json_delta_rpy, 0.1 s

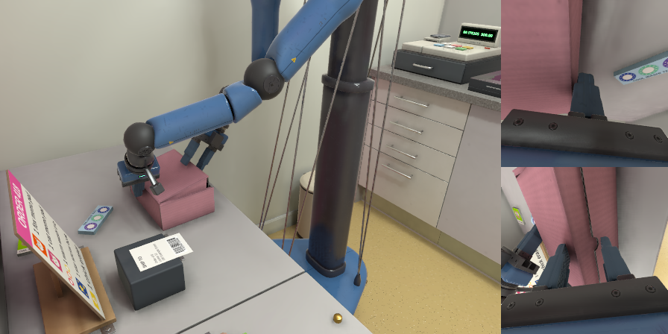R 454 -6 103, 63 5 -78, -77 -6 -63, 46. L 623 3 70, 1 -50 -87, 100 1 1, 0. Base. Camera 814 923 608, -46 -76 -46, -86 51 0

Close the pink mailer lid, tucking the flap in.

{"right": {"position": {"x": -0.9, "y": -0.2, "z": -7.8}}}
